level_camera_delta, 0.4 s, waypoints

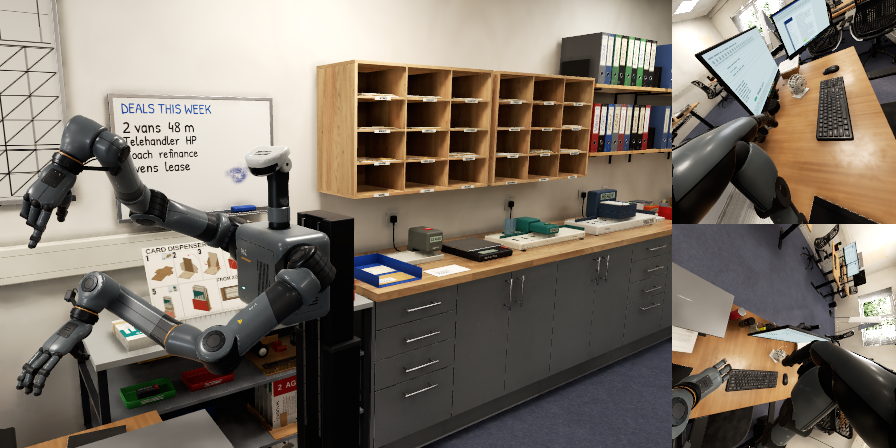R -633 223 1121, -44 86 28, -14 24 -96, 70, tips 17 -13 122, 29 104 124, 6 44 75, -13 40 66. L -660 586 1154, -12 99 5, 36 0 93, 96, tips 17 37 107, 32 -130 106, 6 -131 108, -21 -131 104. Base. Camera 1614, 0 19 98, 100 0 0

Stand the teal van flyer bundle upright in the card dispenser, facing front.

R500500502500500500499t500500500i500502500m500500500r500499500 L500499502500500500500t500500500i500500500m500500500r500500500 B499500361
